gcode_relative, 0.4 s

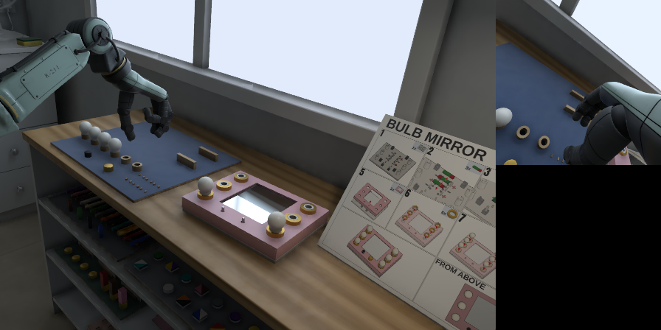R 523 82 124, 0 -1 -100, 99 -12 0, 48, tips 19 23 149, 30 89 150, 8 90 150, -13 49 79. Base. Camera -21 -716 498, 69 58 -43, 67 -74 9

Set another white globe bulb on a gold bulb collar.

G91 G1 X-3.6 Y83.0 Z-15.6 A0.1 B-0.3 C15.3 S47.6
